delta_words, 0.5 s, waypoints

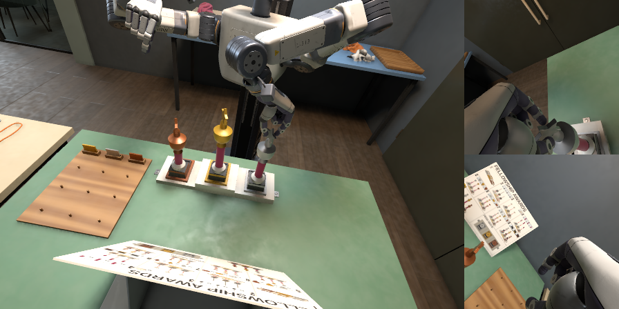R -206 246 639, -21 92 -35, 17 -31 -93, 22, tips 15 21 124, 15 73 126, 6 43 74, -10 40 66, -21 39 59. L 154 371 486, 0 100 0, -97 0 -24, 9, tips 15 -30 124, 15 -64 125, 7 -44 74, -10 -40 65, -22 -39 59. Base. Camera 1417, 8 69 72, 99 -12 0

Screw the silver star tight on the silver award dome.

R right 0 open 1t500499500i500500500m500500500r500500500l500500500 L down 3 cw 58 close 7t501495500i500507499m500500500r500500500l500500500 B500500500
